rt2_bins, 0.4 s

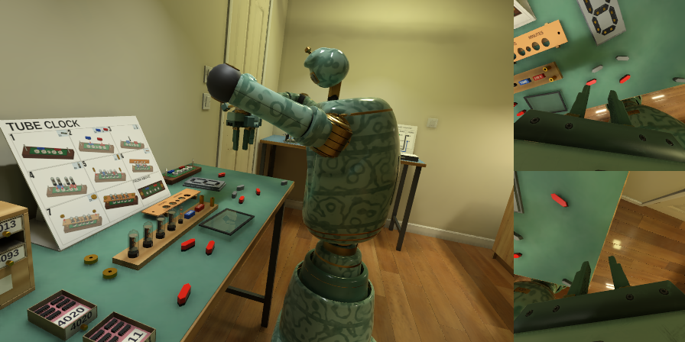R 481 -267 164, -1 0 -100, 51 -86 -1, 34. L 407 87 192, 0 0 -100, -51 -86 0, 34. Base. Camera 72 1064 365, 25 -94 -24, -95 -28 11

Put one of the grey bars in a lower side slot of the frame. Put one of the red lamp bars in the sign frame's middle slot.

0 159 184 99 129 128 185 176 129 129 87 129 128 71 176 128 128 128
